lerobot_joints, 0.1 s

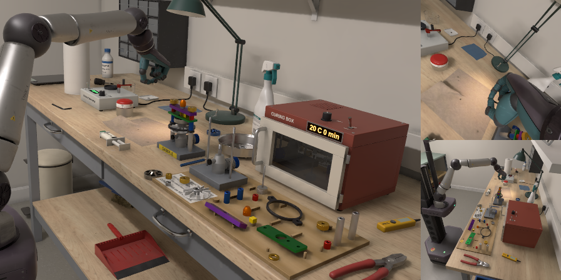R joints -43 35 -27 53 18 58 8, 631 335 167, -4 12 -99, 97 26 -1, 0, tips 17 38 106, 19 51 108, 6 45 63, -10 43 56, -22 42 51. Torso joints 521. Base. Camera -73 -907 456, 58 75 -31, 80 -59 7
{"j1.pos": -43.0, "j2.pos": 35.1, "j3.pos": -27.4, "j4.pos": 53.0, "j5.pos": 17.9, "j6.pos": 57.8, "j7.pos": 8.1, "grip.pos": 0, "thumb_x.pos": 17.2, "thumb_y.pos": 38.2, "thumb_z.pos": 105.8, "index_x.pos": 19.2, "index_y.pos": 51.2, "index_z.pos": 107.8, "middle_x.pos": 6.3, "middle_y.pos": 44.6, "middle_z.pos": 62.7, "ring_x.pos": -10.0, "ring_y.pos": 43.3, "ring_z.pos": 55.8, "little_x.pos": -22.0, "little_y.pos": 41.8, "little_z.pos": 50.9, "t1.pos": 520.5, "forward.pos": 0.0, "left.pos": 0.0, "turn_left.pos": 0.0}

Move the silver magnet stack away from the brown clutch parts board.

{"j1.pos": -40.3, "j2.pos": 41.0, "j3.pos": -22.5, "j4.pos": 54.2, "j5.pos": 24.8, "j6.pos": 48.6, "j7.pos": 8.6, "grip.pos": 0, "thumb_x.pos": 19.4, "thumb_y.pos": 48.5, "thumb_z.pos": 99.6, "index_x.pos": 21.2, "index_y.pos": 42.4, "index_z.pos": 101.5, "middle_x.pos": 6.3, "middle_y.pos": 44.4, "middle_z.pos": 62.5, "ring_x.pos": -9.8, "ring_y.pos": 43.6, "ring_z.pos": 55.3, "little_x.pos": -21.3, "little_y.pos": 41.0, "little_z.pos": 51.7, "t1.pos": 520.5, "forward.pos": 0.0, "left.pos": 0.0, "turn_left.pos": 0.0}
